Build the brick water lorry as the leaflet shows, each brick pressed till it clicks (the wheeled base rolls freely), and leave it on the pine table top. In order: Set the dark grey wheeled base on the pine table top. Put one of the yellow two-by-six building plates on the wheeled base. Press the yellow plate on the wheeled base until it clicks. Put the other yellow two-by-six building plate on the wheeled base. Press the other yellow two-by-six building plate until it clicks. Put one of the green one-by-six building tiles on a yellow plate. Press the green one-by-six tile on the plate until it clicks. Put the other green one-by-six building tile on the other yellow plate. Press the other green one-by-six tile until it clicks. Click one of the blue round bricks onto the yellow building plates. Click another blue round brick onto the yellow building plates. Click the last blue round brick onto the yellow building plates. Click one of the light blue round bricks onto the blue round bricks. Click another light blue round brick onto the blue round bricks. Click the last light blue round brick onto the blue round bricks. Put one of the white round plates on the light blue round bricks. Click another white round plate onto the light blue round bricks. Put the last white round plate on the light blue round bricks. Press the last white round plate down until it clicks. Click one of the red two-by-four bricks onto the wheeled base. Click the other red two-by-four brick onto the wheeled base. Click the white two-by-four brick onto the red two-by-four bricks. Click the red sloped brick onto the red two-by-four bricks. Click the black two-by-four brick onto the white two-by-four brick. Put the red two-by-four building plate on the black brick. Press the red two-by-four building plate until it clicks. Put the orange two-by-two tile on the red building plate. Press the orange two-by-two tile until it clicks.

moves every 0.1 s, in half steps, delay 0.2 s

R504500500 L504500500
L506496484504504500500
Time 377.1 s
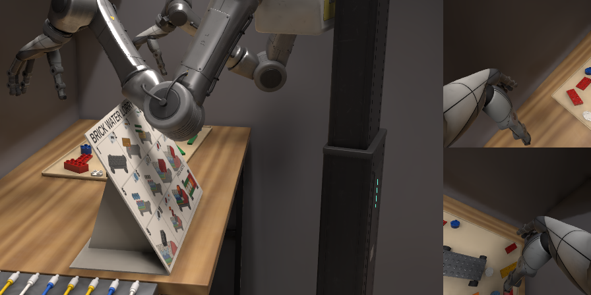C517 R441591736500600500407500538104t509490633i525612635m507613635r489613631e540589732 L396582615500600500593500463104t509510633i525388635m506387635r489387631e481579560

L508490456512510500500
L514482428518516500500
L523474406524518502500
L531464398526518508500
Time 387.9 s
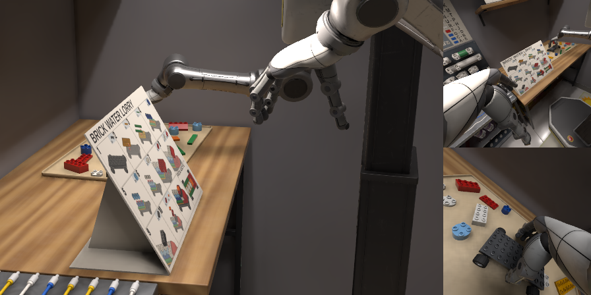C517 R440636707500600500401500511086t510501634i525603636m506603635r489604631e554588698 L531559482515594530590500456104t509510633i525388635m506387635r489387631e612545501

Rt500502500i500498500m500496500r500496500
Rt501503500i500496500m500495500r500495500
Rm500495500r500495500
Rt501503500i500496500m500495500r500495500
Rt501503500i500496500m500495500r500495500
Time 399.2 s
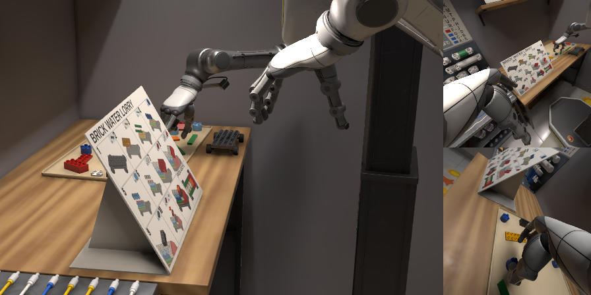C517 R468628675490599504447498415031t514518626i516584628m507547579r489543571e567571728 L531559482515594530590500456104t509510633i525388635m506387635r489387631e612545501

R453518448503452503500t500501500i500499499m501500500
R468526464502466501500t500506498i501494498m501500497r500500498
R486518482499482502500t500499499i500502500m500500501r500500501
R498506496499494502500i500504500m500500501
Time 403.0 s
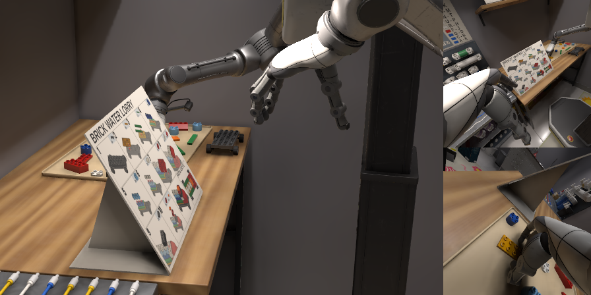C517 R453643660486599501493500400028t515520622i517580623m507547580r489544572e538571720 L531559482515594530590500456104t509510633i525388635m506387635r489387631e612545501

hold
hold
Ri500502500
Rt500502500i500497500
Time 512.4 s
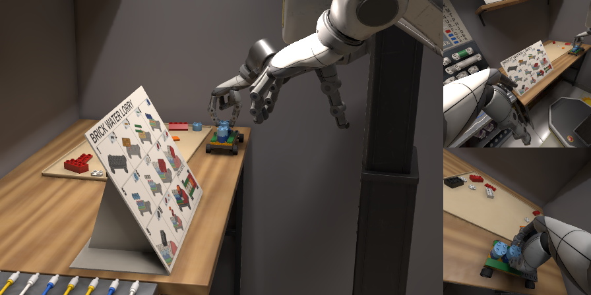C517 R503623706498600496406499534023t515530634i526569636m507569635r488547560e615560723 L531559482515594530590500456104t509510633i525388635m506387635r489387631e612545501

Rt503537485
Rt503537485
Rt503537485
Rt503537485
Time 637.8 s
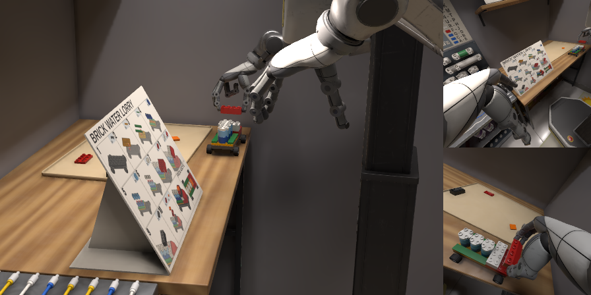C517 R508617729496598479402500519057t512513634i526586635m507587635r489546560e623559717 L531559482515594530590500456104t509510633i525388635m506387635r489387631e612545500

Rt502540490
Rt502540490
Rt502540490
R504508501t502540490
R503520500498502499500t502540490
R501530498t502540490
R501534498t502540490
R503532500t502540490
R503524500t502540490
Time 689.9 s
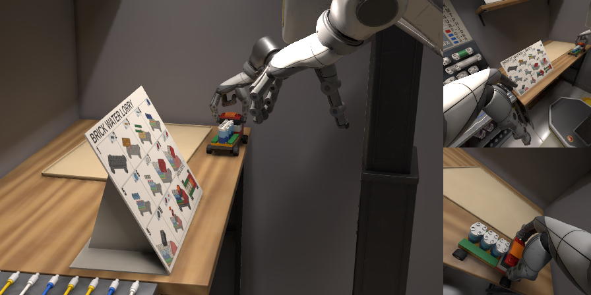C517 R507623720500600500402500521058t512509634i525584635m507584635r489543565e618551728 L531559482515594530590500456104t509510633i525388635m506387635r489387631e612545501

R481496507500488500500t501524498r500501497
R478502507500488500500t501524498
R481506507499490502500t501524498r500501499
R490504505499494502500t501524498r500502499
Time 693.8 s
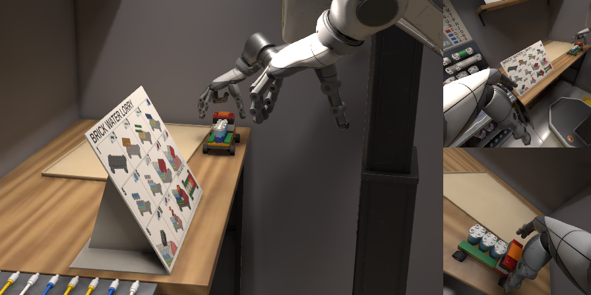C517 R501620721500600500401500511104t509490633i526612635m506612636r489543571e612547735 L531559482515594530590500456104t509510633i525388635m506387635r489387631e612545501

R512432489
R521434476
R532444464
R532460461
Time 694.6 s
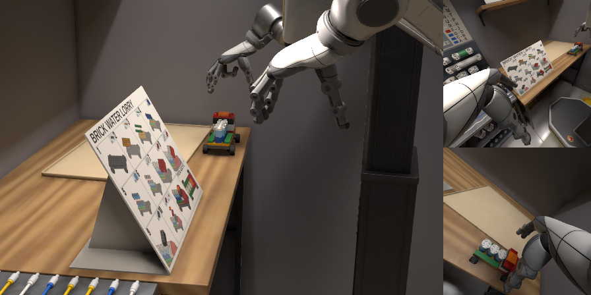C517 R508599712500600500401500511104t509490633i526612635m506613636r489543571e618535738 L531559482515594530590500456104t509510633i525388635m506387635r489387631e612545501

hold
hold
hold
hold
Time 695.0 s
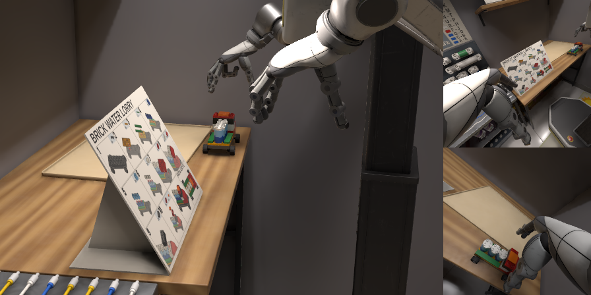C517 R508599712500600500401500511104t509490633i526612635m506613636r489543571e618534739 L531559482515594530590500456104t509510633i525388635m506387635r489387631e612545500

hold
hold
hold
hold
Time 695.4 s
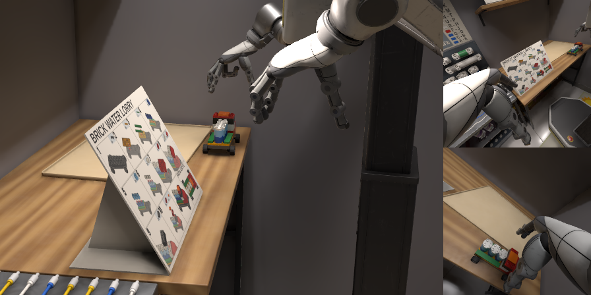C517 R508599712500600500401500511104t509490633i526612635m506613636r489543571e618534739 L531559482515594530590500456104t509510633i525388635m506387635r489387631e612545500

hold
hold
hold
hold
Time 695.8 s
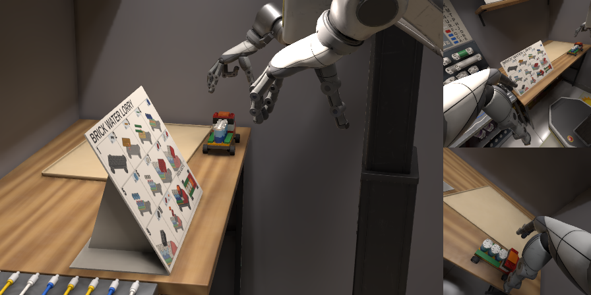C517 R508599712500600500401500511104t509490633i526612635m506613636r489543571e618534739 L531559482515594530590500456104t509510633i525388635m506387635r489387631e612545500

done
